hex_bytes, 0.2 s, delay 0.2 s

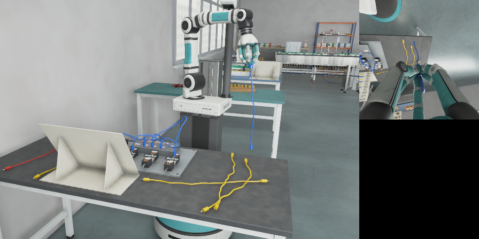R 381 168 1648, 14 96 -23, 36 -26 -89, 11, tips 0 -10 144, 9 -2 146, 8 10 144, -12 13 144, -12 -5 146. Base. Camera 1499, 0 29 96, 100 -1 0

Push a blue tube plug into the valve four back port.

800800800800800800F0E800800800800800800800800800800800800800800800800800800
